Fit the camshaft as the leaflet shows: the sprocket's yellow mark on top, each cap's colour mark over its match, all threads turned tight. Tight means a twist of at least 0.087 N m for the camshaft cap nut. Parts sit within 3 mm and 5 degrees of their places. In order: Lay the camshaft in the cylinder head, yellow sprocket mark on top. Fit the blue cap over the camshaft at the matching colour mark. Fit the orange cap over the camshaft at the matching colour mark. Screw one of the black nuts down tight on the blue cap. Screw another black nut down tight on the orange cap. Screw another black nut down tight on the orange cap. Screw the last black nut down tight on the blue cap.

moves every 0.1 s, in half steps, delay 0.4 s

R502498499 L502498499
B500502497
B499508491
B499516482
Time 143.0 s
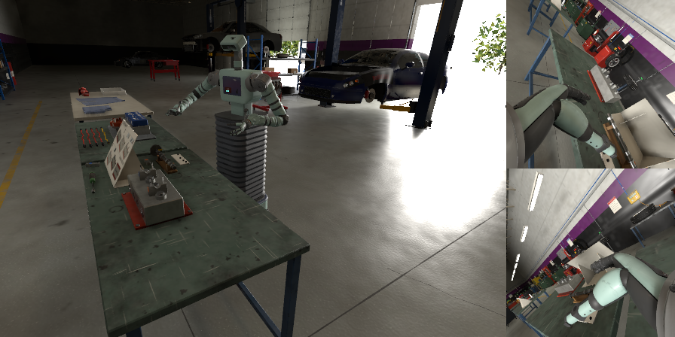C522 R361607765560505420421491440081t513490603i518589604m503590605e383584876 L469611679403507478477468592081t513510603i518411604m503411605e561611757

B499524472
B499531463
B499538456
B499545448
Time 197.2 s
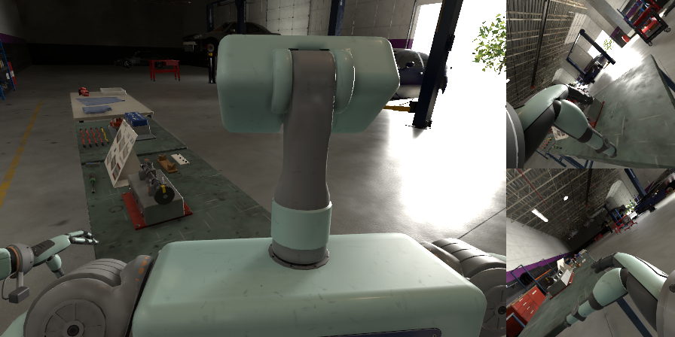C522 R574629408401505512512491599081t513490603i518589604m503590605e647596327 L399616382521586546463550422081t513510603i518411604m503411605e402613280

B477561473
B478559474
B478557475
B479554476
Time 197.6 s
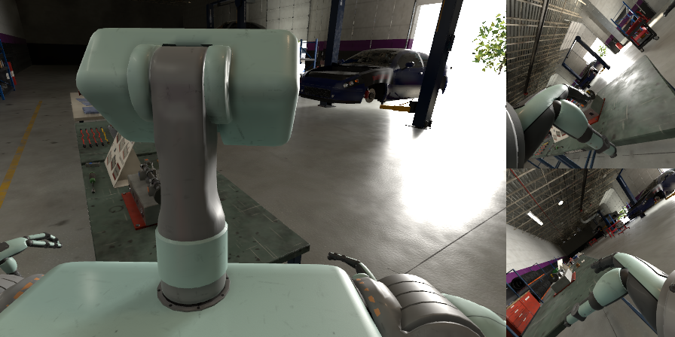C522 R555629390402505521521491597081t513490603i518589604m503590605e620596303 L378616380525586544456550425081t513510603i518411604m503411605e372613278

B480552477
B481550478
B482548479
B482545480
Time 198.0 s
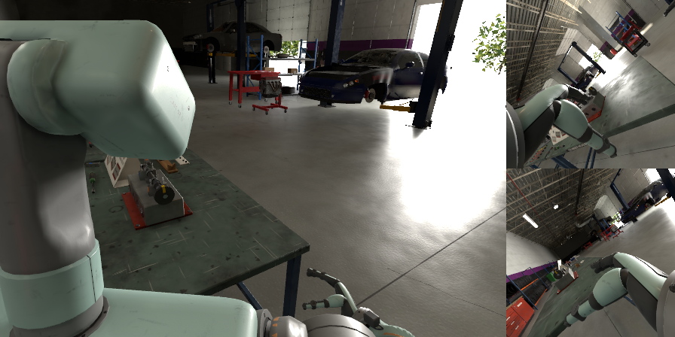C522 R536629375404506529528491595081t513490603i518589604m503590605e594596282 L359616379528586542450550429081t513510603i518411604m503411605e344613277

B483543481
B485540482
B486537483
B486534485
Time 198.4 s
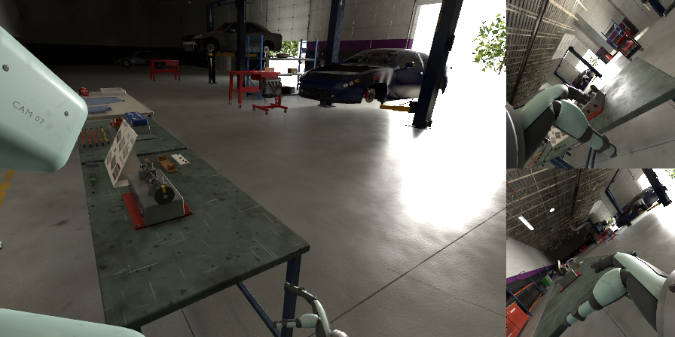C522 R520629363407505535535491593081t513490603i518589604m503590605e571596267 L344616379531586540446550433081t513510603i518411604m503411605e321613279

B487531487
B489528488
B491525489
B491522490
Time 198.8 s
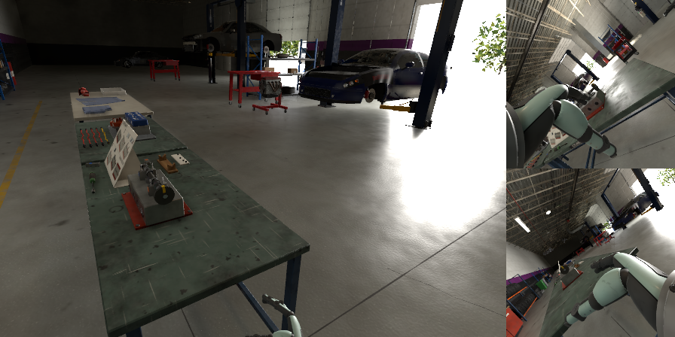C522 R506629355409506540540491591081t513490603i518589604m503590605e552596255 L331616380533586538442550436081t513510603i518411604m503411605e303613282

B492519491
B494515493
B495512495
B496509496
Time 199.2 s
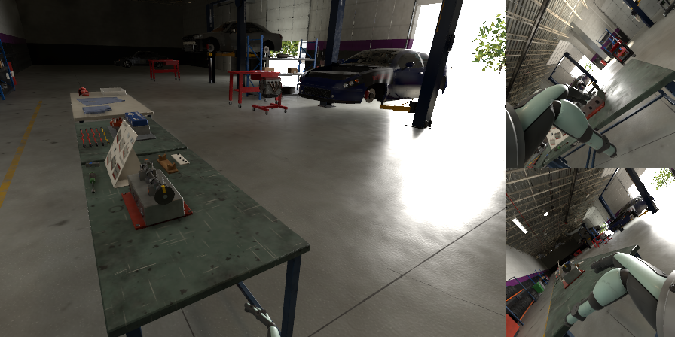C522 R497629350410506544543491590081t513490603i518589604m503590605e537596248 L322616381535586537440550438081t513510603i518411604m503411605e290613284

B498506497
hold
hold
hold
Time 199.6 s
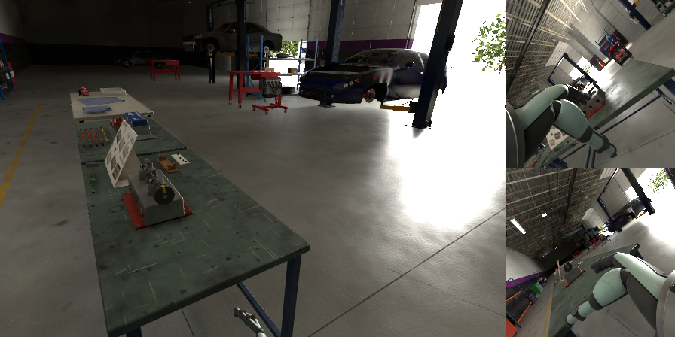C522 R491629347411506545545491589081t513490603i518589604m503590605e529596244 L318616382535586536439550439081t513510603i518411604m503411605e283613285

hold
hold
hold
B500501500
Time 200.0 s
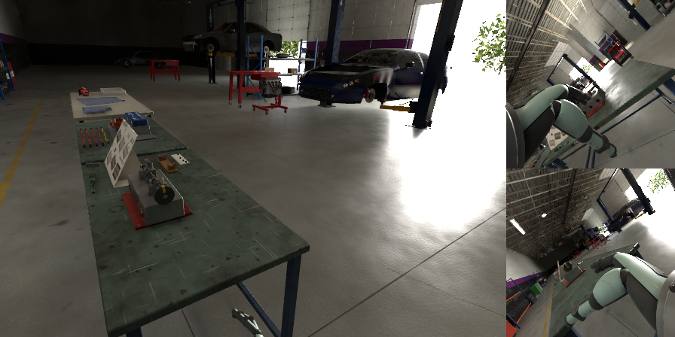C522 R491629346411505546545491589081t513490603i518589604m503590605e527596243 L317616382535586536438550439081t513510603i518411604m503411605e281613286

B501504498
B502508495
B503513493
B504518491
